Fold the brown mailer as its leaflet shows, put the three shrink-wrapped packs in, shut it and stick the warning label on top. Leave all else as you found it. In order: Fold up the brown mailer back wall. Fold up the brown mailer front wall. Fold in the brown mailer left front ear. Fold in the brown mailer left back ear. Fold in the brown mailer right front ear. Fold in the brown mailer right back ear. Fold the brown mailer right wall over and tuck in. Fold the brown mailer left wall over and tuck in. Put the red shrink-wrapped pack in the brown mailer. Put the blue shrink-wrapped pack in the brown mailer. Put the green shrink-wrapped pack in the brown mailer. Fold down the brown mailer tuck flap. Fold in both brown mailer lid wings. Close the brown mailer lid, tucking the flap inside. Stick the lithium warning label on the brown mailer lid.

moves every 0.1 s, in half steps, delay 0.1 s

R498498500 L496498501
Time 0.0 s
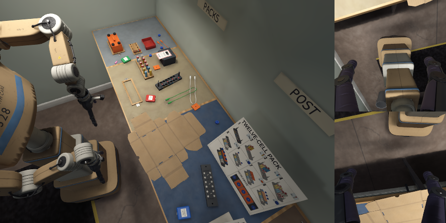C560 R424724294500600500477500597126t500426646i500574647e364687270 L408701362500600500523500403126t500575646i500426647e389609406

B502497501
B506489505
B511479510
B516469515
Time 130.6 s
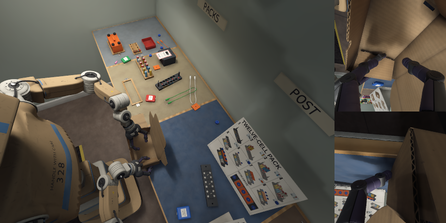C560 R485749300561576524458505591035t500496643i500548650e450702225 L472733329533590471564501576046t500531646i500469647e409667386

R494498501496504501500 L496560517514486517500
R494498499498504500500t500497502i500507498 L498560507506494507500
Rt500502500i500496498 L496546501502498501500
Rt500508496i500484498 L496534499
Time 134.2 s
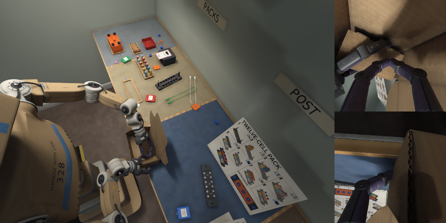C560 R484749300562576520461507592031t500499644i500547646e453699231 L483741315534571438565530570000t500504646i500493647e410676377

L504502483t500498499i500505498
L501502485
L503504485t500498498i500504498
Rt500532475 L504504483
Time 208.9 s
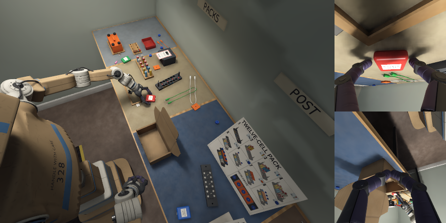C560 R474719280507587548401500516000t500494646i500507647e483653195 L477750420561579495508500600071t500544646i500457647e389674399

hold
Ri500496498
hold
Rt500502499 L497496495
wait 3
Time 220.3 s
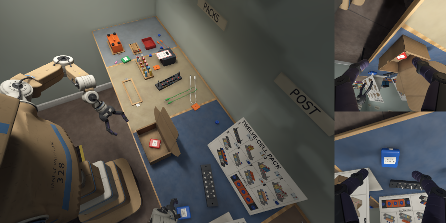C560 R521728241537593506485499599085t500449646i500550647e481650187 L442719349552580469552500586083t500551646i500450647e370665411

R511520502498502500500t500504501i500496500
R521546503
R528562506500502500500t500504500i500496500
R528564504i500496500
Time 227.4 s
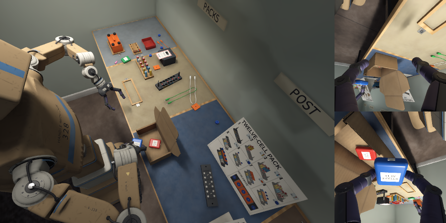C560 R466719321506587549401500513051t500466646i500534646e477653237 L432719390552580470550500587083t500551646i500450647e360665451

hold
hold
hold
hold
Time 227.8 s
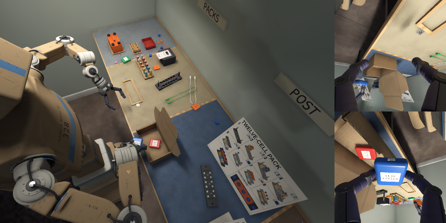C560 R466719322506587548401500513051t500466646i500534646e477653237 L433719391552580470550500587083t500551646i500450647e359665451

hold
R515470511495512503500
R534450523490526509500
R547478532487538507500e521456577
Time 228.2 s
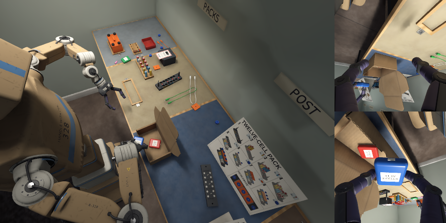C560 R469715324508588546402498519051t500466646i500534646e478651240 L433719391552580470550500587083t500551646i500450647e359665451

R554520534484546504500e517470586
R560560535487536499500e508504574
R559584531493522498500
R551586523497510497500
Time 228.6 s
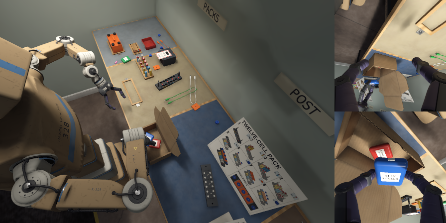C560 R481723331516593534411499545051t500466646i500534646e482646255 L433719391552580470550500587083t500551646i500450647e359665451

R538576513
R522566507
R509554502
R502538500
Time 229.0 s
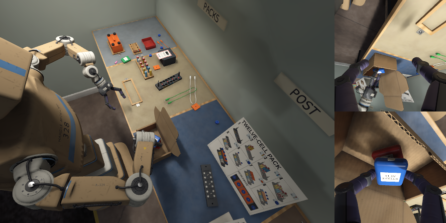C560 R489739335518593532412500548051t500466646i500534646e480656260 L433719391552580470550500587083t500551646i500450647e359665451

R497522497
R497508497
hold
hold
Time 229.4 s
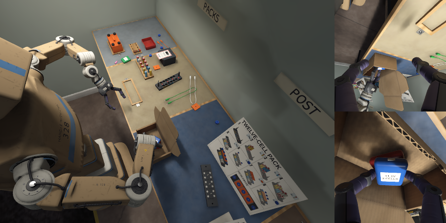C560 R489744335518593533412500548051t500466646i500534646e479659260 L433719391552580470550500587083t500551646i500450647e359665451

R498498499t500514497i500480495
Rt500505499i500493499
Rt500499500i500501500
Rt500497500i500503500
R500496498t500495500i500504500
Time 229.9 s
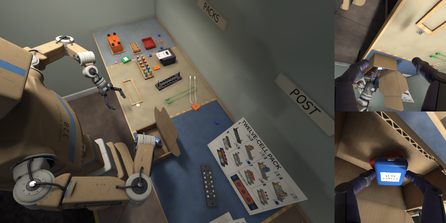C560 R489744335518593533412500548053t500465646i500535647e479660260 L433719391552580470550500587083t500551646i500450647e359665451

Rt500489500i500510500
Rt500491500i500508500
Rt500495500
hold
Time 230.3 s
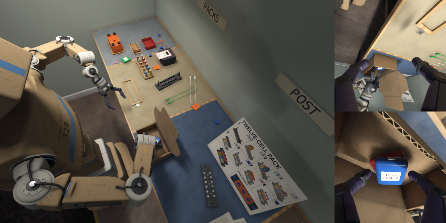C560 R489744335518593533412500548073t500454646i500544647e479660260 L433719391552580470550500587083t500551646i500450647e359665451

hold
R498488499t500495500i500505500 L493498529499492502500
R498474499 L488502562499482504500
R493452498 L484504586497474505500
R484432494i500502500 L480504597495472505500
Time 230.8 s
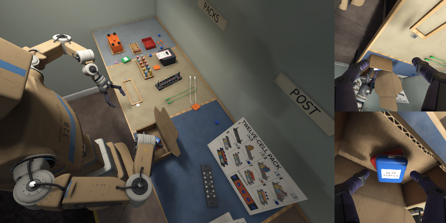C560 R489742335518593533412500548080t500451646i500548647e479658260 L432720398552581473544502590083t500551646i500450647e354663453

R468418485e511452493 L481504608495470505500
R451416475e511448487 L481506616498466507500
R445438470504494499500 L479506618498466507500
R443462467510484498500 L478504623497464505500
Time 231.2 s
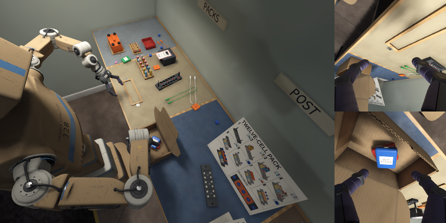C560 R483726332519592533412501548083t500450646i500549647e481649258 L427722421554582482523506597083t500551646i500450647e340656455

R442480465519470495500 L479504618499466504500
R444488466527460493500 L480504614501468504500
R455490468527460491500 L482504613500468502500
R465492476523466492500 L481506618502468500500
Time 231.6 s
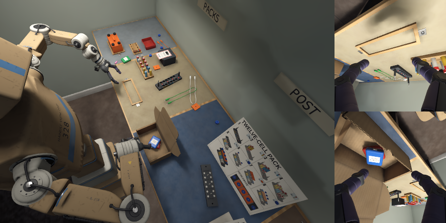C560 R471720325514586548404499529083t500450646i500549647e479651241 L423723448554584494497509600083t500551646i500450647e332650455

R481494488516480496500 L478506623506466499500
L477506627509464496500
R500498498 L478508629509464496500
L478508623509466496500
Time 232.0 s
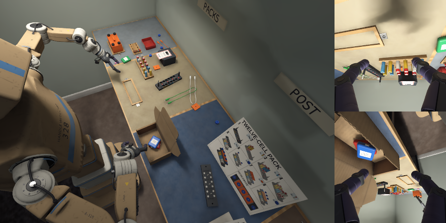C560 R466719323508580560401500514083t500450646i500549647e473654228 L418725476554583510473506596083t500551646i500450647e329649455

L480504612511468495500
L483504599511470495500
L486502579509476496500
L491500558508482498500
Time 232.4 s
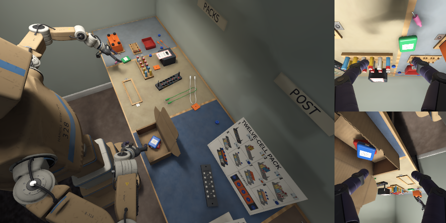C560 R466719323508580560401500514083t500450646i500549647e473654228 L413727502553580528451502587083t500551646i500450647e332651455

L495498532
L500498508502496500500
hold
hold
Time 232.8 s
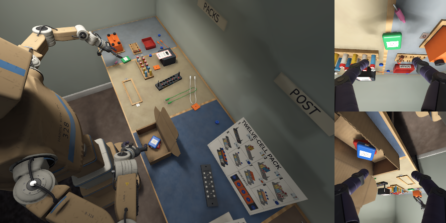C560 R466719323508580560401500514083t500450646i500549647e473654228 L412728510551579534444500583083t500551646i500450647e334653455

hold
hold
L499494496
L499494494
hold
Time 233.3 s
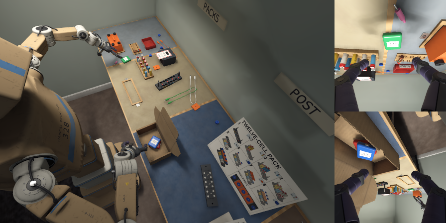C560 R466719323508580560401500514083t500450646i500549647e473654228 L412727510551579535444500583083t500551646i500450647e334653455

hold
hold
L514518509500498500500t500494500i500505500
L528542522500496500500e557534498
L534558529500494500500
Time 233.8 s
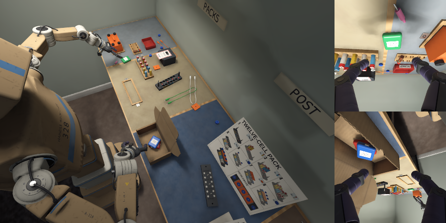C560 R466719322508580560401500514083t500450646i500549647e473654228 L413729511551579535443500582081t500549646i500451647e336655455

L534560529502494500500i500503500
R497498497 L526560521
L517554510t500504500i500501500
L507540502t500498500i500508499
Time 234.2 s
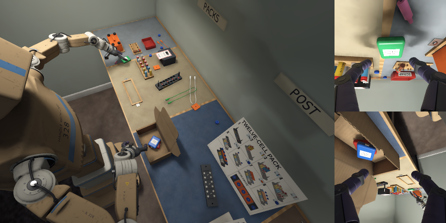C560 R466719323508580560401500514083t500450646i500549647e473654228 L420743517550579536441501581072t500545646i500456647e352664453

L502526500t500501500i500500499
L500510498t500492500i500508500
Lt500499500i500497501
hold
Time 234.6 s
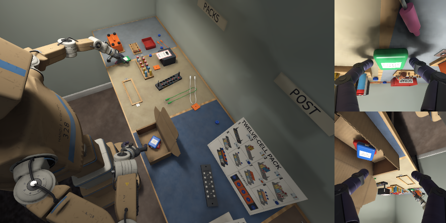C560 R466719322508580560401500514083t500450646i500549647e473654228 L422750518550579536441500581068t500544646i500460646e361668450

L497496495
hold
hold
hold
